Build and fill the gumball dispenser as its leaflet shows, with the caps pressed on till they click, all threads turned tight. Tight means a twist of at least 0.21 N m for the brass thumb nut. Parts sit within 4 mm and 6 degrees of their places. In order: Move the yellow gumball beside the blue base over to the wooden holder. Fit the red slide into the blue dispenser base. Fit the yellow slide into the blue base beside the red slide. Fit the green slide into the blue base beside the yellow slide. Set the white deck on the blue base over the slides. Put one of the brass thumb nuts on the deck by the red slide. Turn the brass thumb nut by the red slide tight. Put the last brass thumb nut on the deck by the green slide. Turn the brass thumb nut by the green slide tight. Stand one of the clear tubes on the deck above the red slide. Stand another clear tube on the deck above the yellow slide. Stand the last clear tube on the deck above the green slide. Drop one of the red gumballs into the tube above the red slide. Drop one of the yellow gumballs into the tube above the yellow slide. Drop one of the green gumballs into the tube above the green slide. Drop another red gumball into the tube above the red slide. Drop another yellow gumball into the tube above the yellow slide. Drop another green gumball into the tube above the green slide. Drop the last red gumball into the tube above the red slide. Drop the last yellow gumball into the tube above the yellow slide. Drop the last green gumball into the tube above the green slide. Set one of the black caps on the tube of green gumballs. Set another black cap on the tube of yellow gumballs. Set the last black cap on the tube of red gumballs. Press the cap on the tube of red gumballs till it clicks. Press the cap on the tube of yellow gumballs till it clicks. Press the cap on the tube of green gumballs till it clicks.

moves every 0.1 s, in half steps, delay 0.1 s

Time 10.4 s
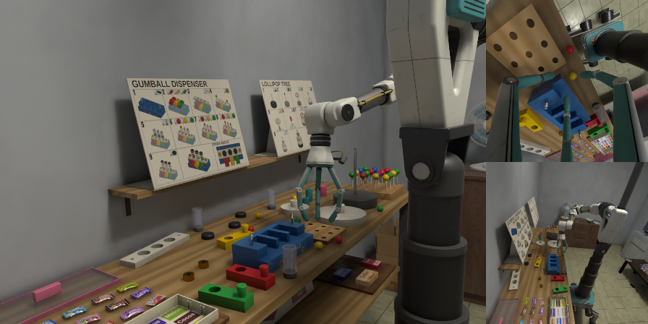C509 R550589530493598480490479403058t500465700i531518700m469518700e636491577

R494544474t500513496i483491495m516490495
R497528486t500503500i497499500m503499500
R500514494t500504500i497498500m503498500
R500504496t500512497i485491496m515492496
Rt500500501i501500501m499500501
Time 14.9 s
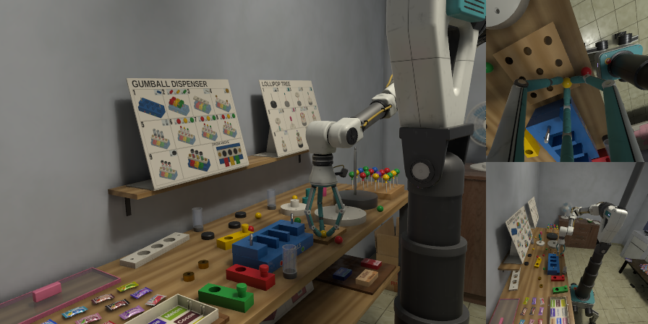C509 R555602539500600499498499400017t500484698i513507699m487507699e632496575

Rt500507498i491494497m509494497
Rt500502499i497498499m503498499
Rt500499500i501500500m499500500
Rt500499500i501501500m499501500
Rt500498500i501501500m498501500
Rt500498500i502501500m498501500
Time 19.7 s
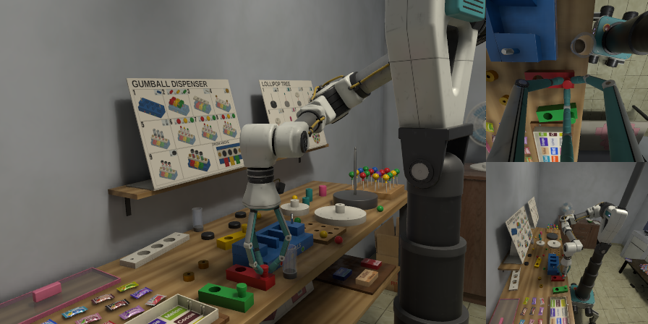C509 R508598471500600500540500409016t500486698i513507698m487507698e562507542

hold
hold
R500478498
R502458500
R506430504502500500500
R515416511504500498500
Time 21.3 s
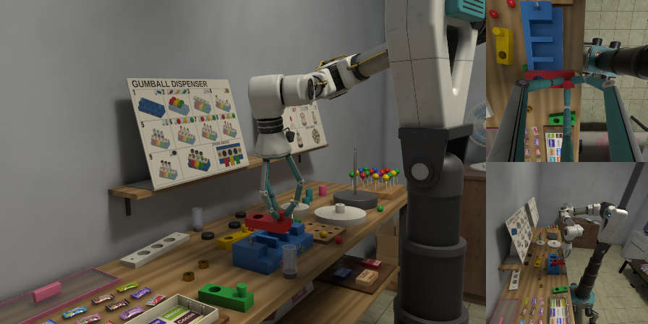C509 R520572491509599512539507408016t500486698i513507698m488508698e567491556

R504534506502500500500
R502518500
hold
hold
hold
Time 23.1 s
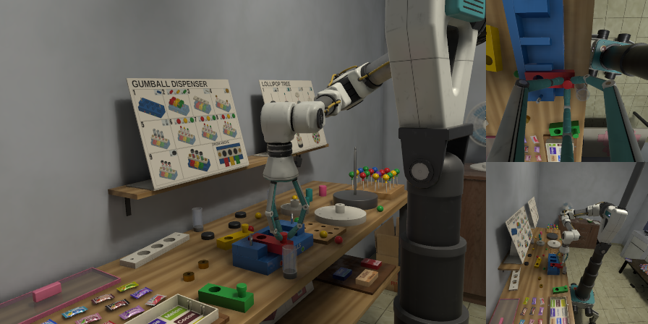C509 R522587495501600503539503408016t500486698i513508698m488508698e579499561

hold
hold
hold
Rt500505498i491495497m508496497
Rt500499500i500500501m501500500
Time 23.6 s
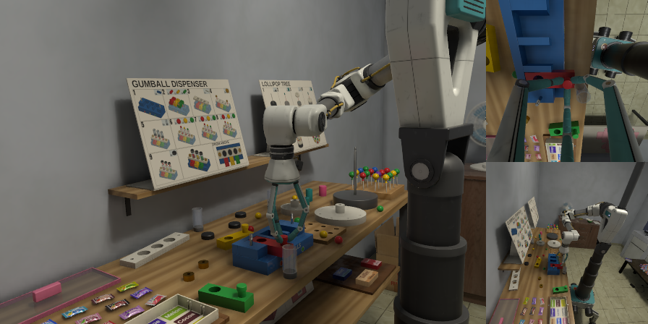C509 R522589495500600502539502408016t500486698i513508698m488508698e581500562

Ri501500500m499500500
Rt500499500i501501500m498501500
Rt500498500i501501499m498501500
Rt500497500i502501500m498501500
Rt500495500i504503500m495502500
Rt500495501m495502501
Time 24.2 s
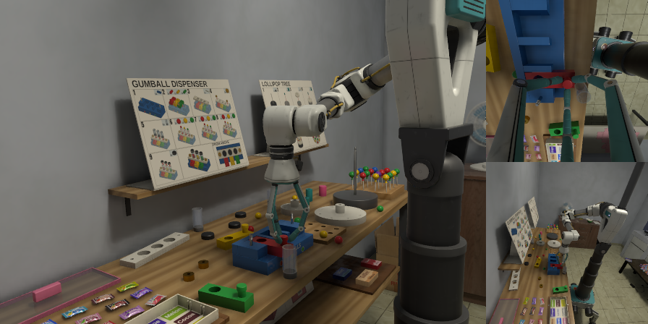C509 R521589495500600502539502408023t500482698i516509699m485509699e581500562

Rt500496501m496502501
Ri502501501
R498488500
R494472506t500499500
R486466529t500498500i501500500m499501500
R472476562
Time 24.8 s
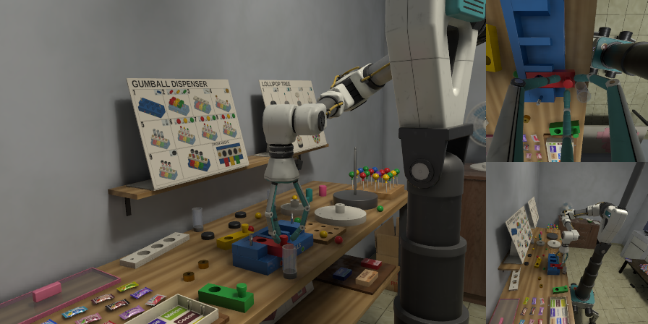C509 R521587496499600502539502408033t500477699i521512700m480511700e581499562

R460494593500500500500m499501500
R449504611
R447508617498500500500
R445508620e515472517
R445508620
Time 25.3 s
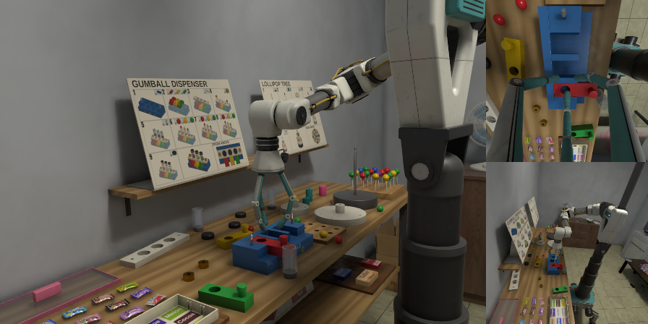C509 R512586516500600501539501408036t500476699i521512700m479512700e585493567

R445508620
R447508617
R449508613
R458512593
R470522564
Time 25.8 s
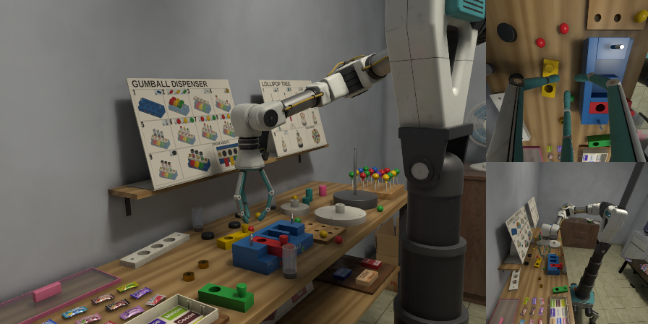C509 R501588539500600500539500408036t500476699i521512700m479512700e585490568

R484526535500500500500
hold
hold
R498500498
hold
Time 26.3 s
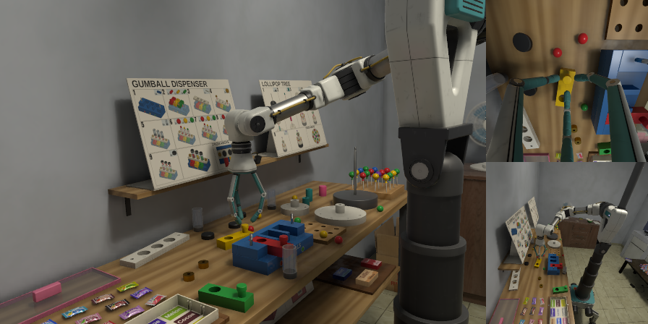C509 R497592548500600500539500408036t500476699i521512700m479512700e583492566

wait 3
R502508498
R502518498502498500500
R502526498
R502524496t500502500i497499500m503498500
R502518496t500508500i492496500m507495500
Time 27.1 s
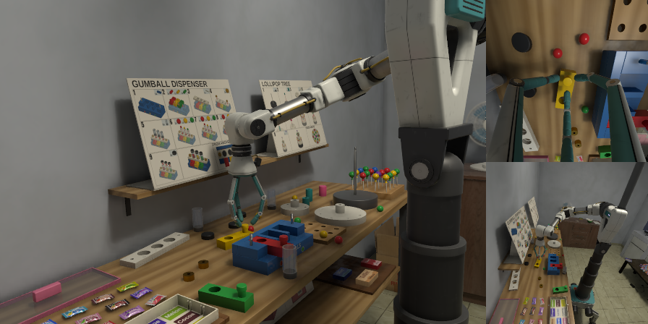C509 R497595548500600501540500408036t500476699i521512700m479512700e582493566

R500510498t500511500i489494500m510494500
R500504498t500503500i498499499m501499499
Rt500504499i493496498m507496498
Rt500508497i488493495m512493495
R500498498t500512496i484491494m516491494
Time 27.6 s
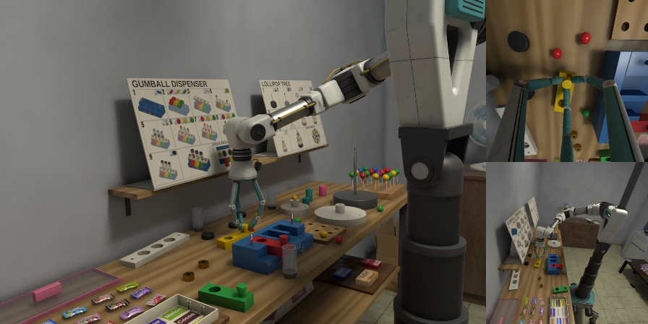C509 R497597548500600501540501408018t500484699i513508699m487507699e582494565

hold
hold
R502476496500502500500
R504456492500506500500e507474514
R507442486502518500500
R513444477504530500500
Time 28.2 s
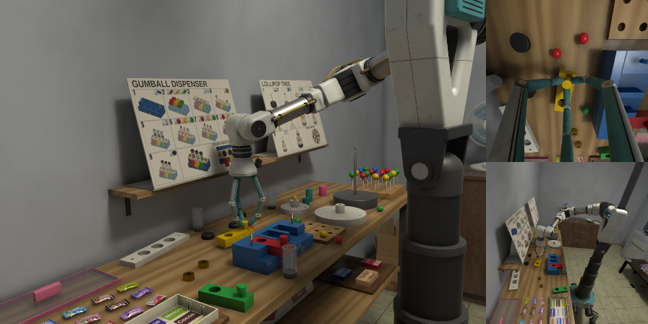C509 R497594548500600501538501407016t500485698i512507699m488507699e583493566

R518450469506540500500i485491494m515491494
R520454467506544500500t500512497i484490494m517491494
R522458465506546500500
R522460463506546500500t500512496
R524462459504548500500m516490493
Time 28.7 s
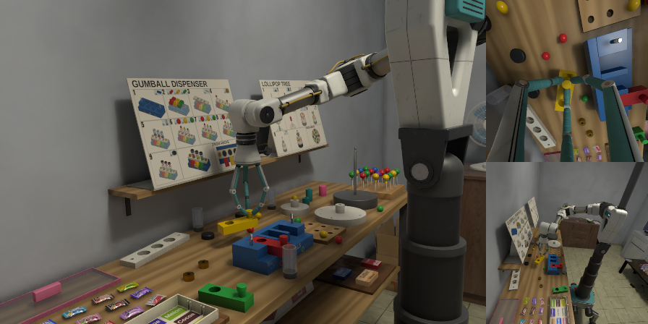C509 R501584542500600505510505401016t500485699i512507699m488507699e585489568

R527464456504548500500
R531470452506548500500
R535476446506546500500
R540484437506546500500
R544490429506546500500
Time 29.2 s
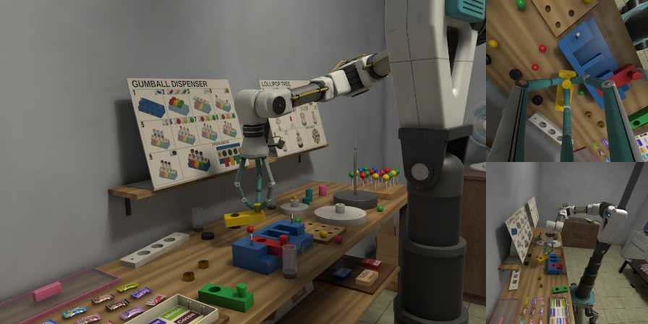C509 R509577532502600508473509404016t500485699i512507699m488507699e586490569

R550496425506548500500e498518492
R549498423506548500500
R550498425506548500500
R548498429504546500500
R546494435504546500500
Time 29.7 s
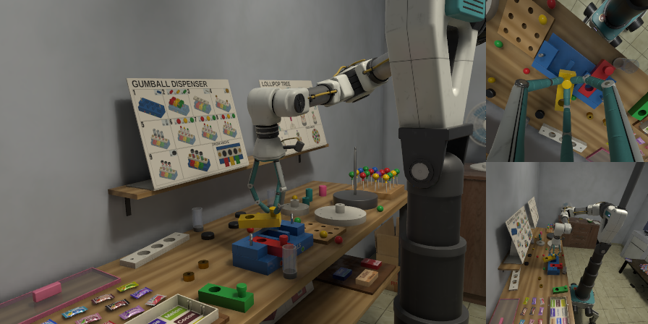C509 R518577518505599511445512418016t500485699i512507699m488507699e586494567

R546494439504546500500
R543494443506546498500i483491493
R539496450506544498500
R530510460504534498500
R520522473502522500500
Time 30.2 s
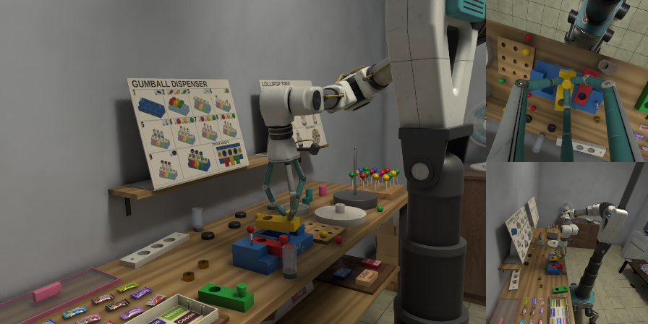C509 R528576507509599512421515440016t500485698i512507699m488507699e585500564

R511522485502512500500
R504512492
R502504496
hold
hold
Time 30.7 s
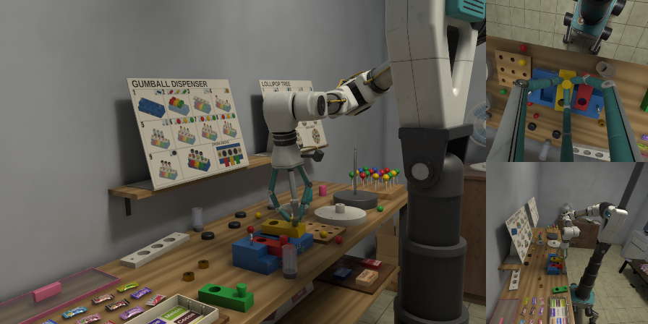C509 R530580505511599512417516447016t500485698i512507699m488507699e585504562

hold
hold
R500502496502500506500
R500506496505502512500
R500510496
R500510496t500511497m517489493
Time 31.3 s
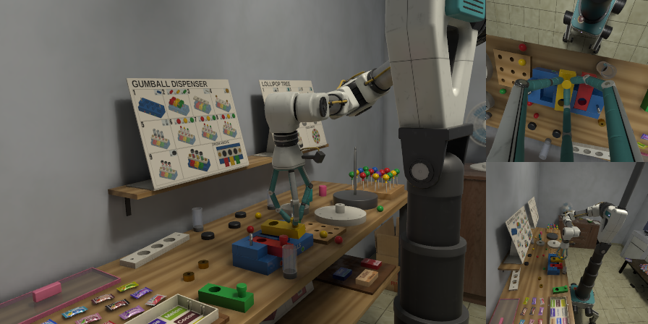C509 R530581505508599513416514447016t500485698i512507699m488507699e586504562

R498508494
R496506492500500502500
R498510494496500504500
R504516502490500509500t500507498i489494496m512493495
R509524510483498513500
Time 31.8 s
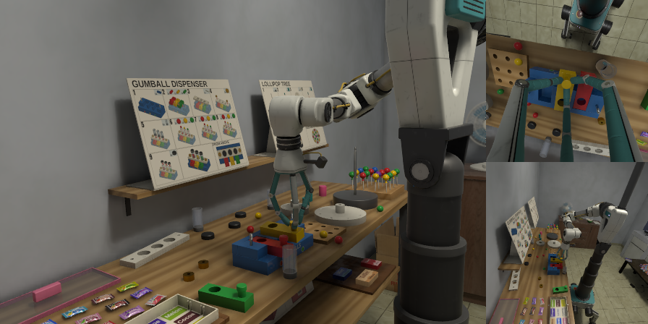C509 R529583504505599514416511448016t500485699i512507699m487506699e587506562

R511528515477498517500
R507524514m512494495
R502518506490500509500
R500510500
hold
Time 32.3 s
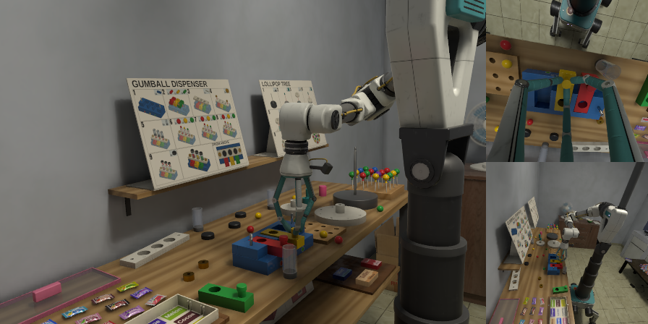C509 R530588506496600502416498446016t500484699i512507699m487506699e599508566

hold
hold
hold
Ri490493496
R500500498
hold
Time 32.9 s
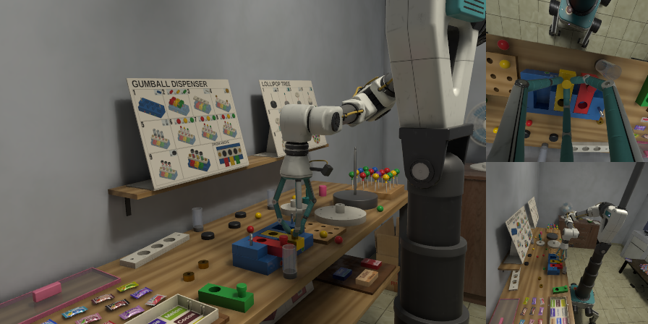C509 R530589506496600502416497446016t500484699i512507699m487507699e600508566

hold
Rt500504499i494497498m506496498
R500500500t500499500i499500500m500500501
Ri501500500m499500500
Rt500498500i501500500m499501500
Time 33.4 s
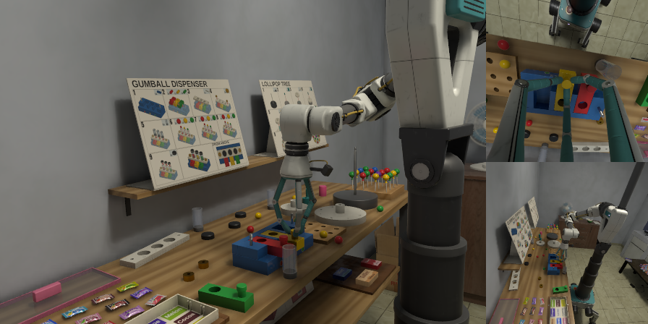C509 R530589506496600502416497446019t500483699i513508699m487507700e600508566

R500500498t500498500i502501500m498501499
Rt500497500i502501500m498501500
Rt500495500i505503500m495503500
Rm495503500
Rm496503500
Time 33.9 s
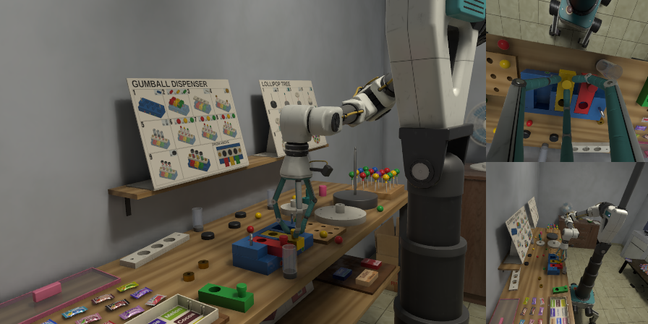C509 R530589506496600502416497447028t500478699i518510699m483509699e600508566

Ri502501500
R498488494
R495470488
R484462469500502500500t500499500i501501500m499501500e470486498
R468468438500504498500
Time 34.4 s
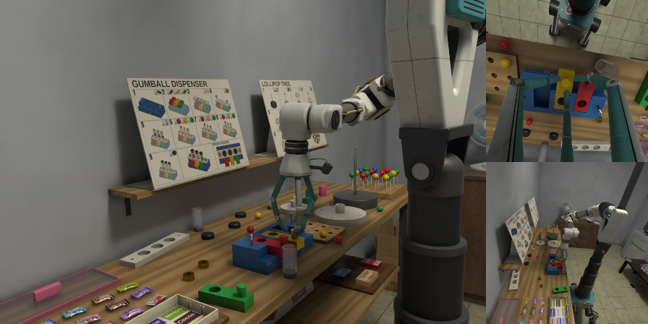C509 R530587506496600502416497447033t500477699i520511699m480512699e600508566

R452482409498506498500
R441492391500508498500
R437498384498510498500
R433504382500512498500
R431510384498512498500
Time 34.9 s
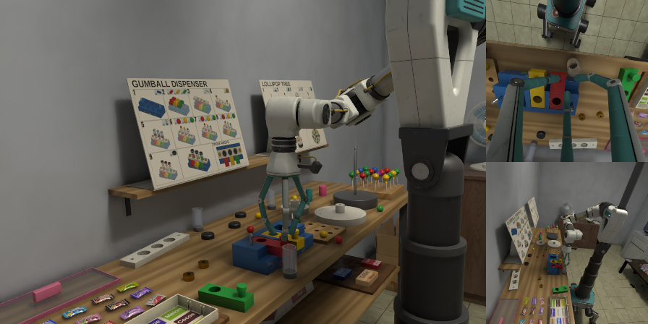C509 R520584486497600501413498451035t500476699i521512699m479512699e583510557

R431516386500512498500
R429518386498512498500e418520405
R427516388498512498500e420514401
R427512392498512498500e426508400
R430510396498510500500e434506402
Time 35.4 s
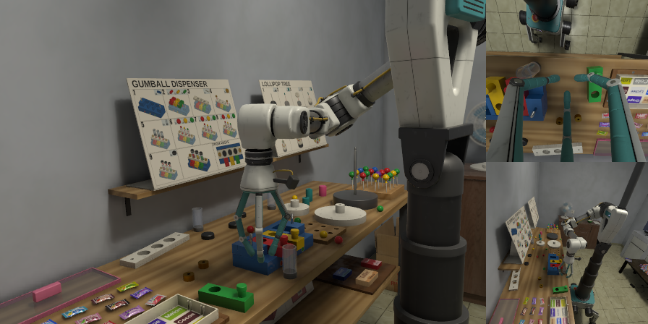C509 R504587460500600500408500460035t500476699i521512699m479512699e560516532

R439514414500508500500
R458524440
R476526467500504500500
R491518487
hold
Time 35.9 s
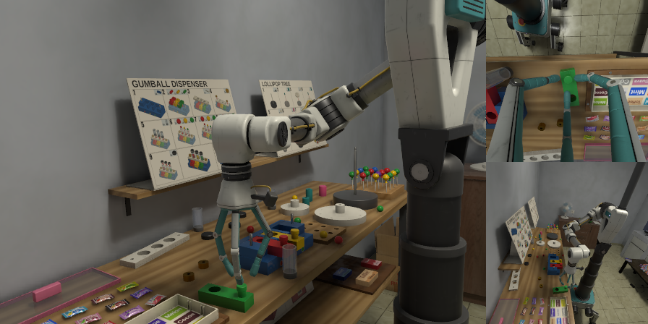C509 R495591448501600500407501464035t500476699i521512699m479512699e554517519

hold
R502500498
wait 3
R500508498500500502500
R500518498
R502526498
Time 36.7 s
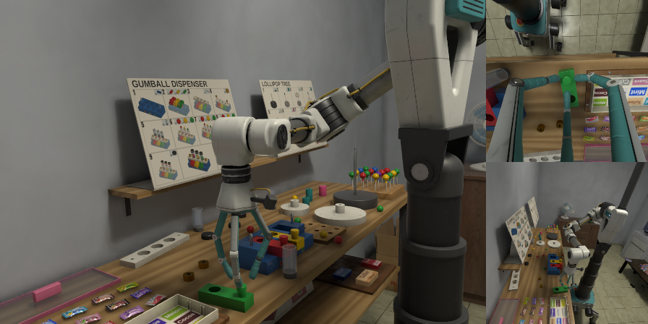C509 R495592448500600500407500464035t500476699i521512699m479512699e554518519

R502526498t500502500i498499500m501499500
R502518498t500507500i493496500m506496500
R500512498t500511500i490494500m509494500
Rt500510500i491495500m509494500
Rt500503499i495497499m505497499
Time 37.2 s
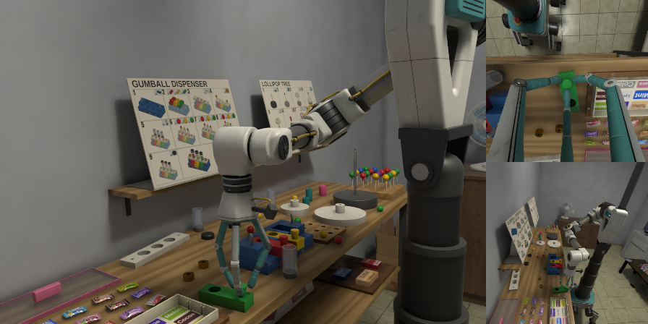C509 R495597448500600500407500464019t500484699i514508699m486508699e555520518

Rt500506497i491495496m509495496
Rt500511495i485492493m514492493
Rm514492494
Ri486492494m514492494
Rm515492494
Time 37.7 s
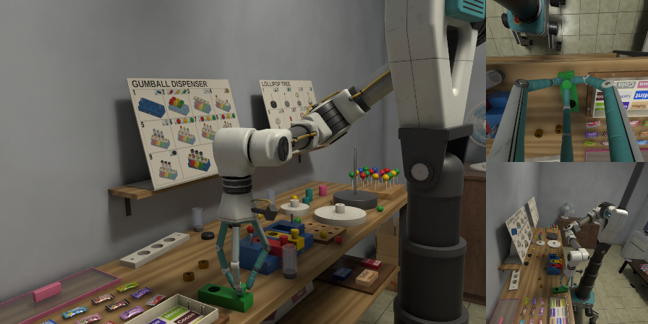C509 R495598448500600500407500464016t500486698i512507699m487507698e555520518

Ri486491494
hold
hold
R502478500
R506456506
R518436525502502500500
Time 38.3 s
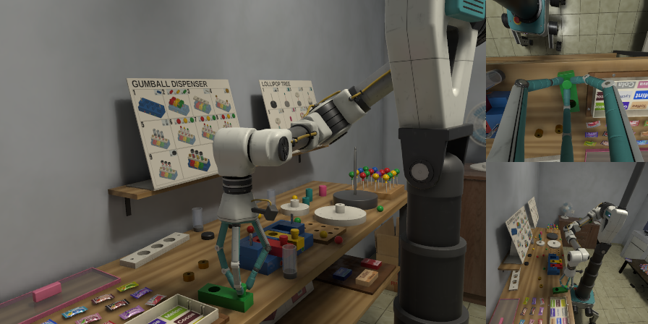C509 R495597448500600500407500464016t500486698i512507699m487507698e555520518

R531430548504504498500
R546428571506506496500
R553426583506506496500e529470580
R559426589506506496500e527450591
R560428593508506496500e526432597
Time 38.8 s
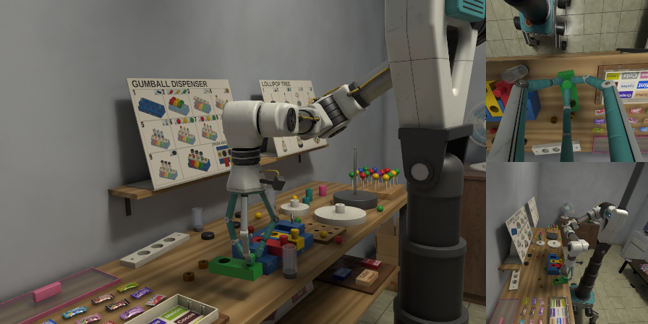C509 R503582460501600502406502467009t500488697i509505697m490506697e559514533

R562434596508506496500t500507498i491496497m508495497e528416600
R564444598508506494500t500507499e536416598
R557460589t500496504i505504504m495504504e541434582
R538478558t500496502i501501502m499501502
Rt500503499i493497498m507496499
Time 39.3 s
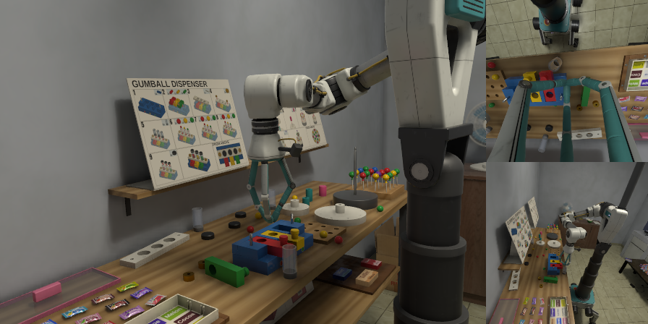C509 R514570479503600507405505470000t500493697i505502696m495503696e565500549

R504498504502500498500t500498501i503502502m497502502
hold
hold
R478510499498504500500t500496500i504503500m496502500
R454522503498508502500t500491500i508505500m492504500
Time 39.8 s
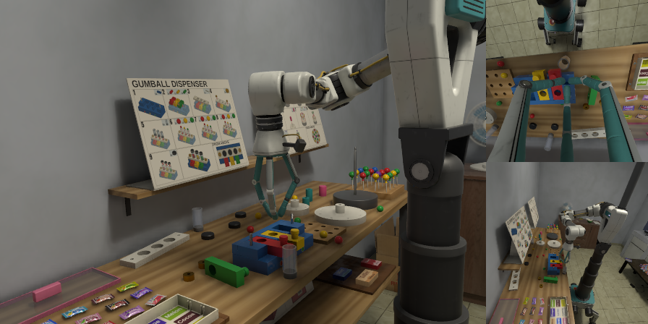C509 R516570483504600507405506471009t500489699i509505700m491506700e566499552

R420540505496514504500t500487500i512507500m488507500
R396552504496516504500t500484500i515509500m485509500
R382562507494520504500t500483500i515509500m485509500
R376564507494520506500t500484500i515509500m485508500
R378564507494520506500t500489500
